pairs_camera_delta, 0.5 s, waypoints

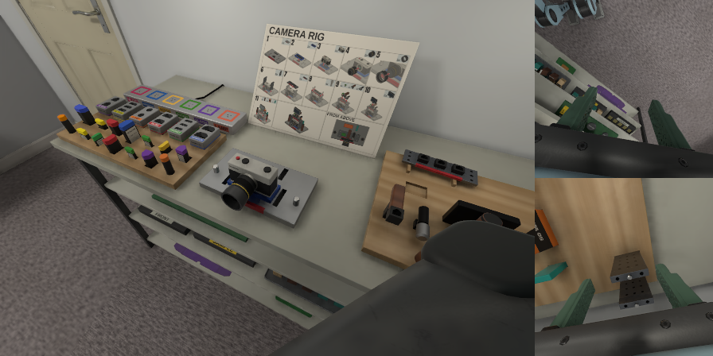R 696 -7 429, -1 68 74, 47 -65 60, 83. L -350 127 151, 0 69 72, -100 2 -2, 70. Base. Head -27 47. Camera 467, 0 -69 -73

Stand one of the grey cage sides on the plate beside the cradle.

R: position x=+15 y=+2 z=+6 rotation rx=+0.0 ry=+0.2 rz=-0.3 | L: position x=+0 y=+0 z=+0 | base forward=+0 left=+0 turn_left=+0.0
